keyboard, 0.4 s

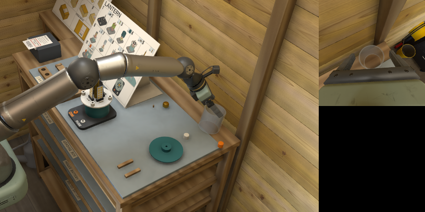R 296 981 1137, 64 77 4, 16 -8 -98, 104. Camera 1100, 5 66 75, 100 -8 0

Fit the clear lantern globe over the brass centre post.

> f27
